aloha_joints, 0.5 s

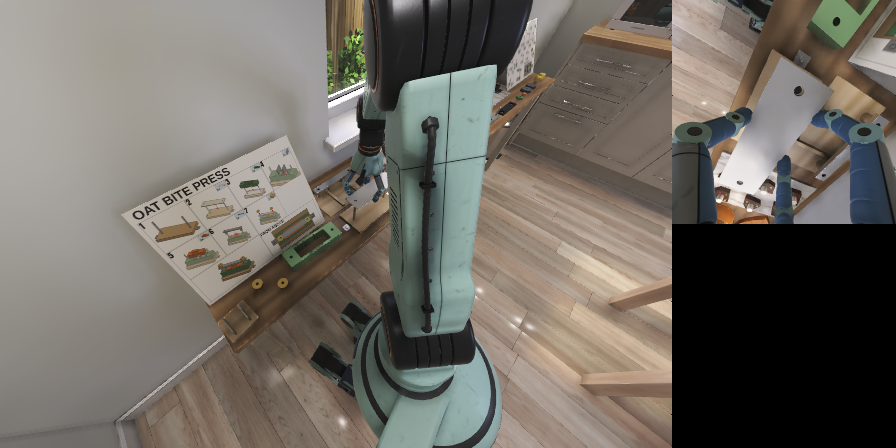R joints 50 11 115 11 47 -46, 256 -316 115, -1 0 -100, 98 -20 -1, 72, tips 0 -48 147, 36 21 146, -36 21 146. Torso joints 147. Base. Camera 27 151 628, 35 -48 -81, -81 -59 0
[0.875, 0.189, 2.008, 0.197, 0.827, -0.803, 0.50, 0.000, -0.048, 0.147, 0.036, 0.021, 0.146, -0.036, 0.021, 0.146, 0.147, 0.000, 0.000, 0.000]

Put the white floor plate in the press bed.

[0.871, 0.209, 2.019, 0.202, 0.795, -0.806, 0.39, 0.000, -0.035, 0.146, 0.033, 0.012, 0.145, -0.033, 0.012, 0.145, 0.147, 0.000, 0.000, 0.000]
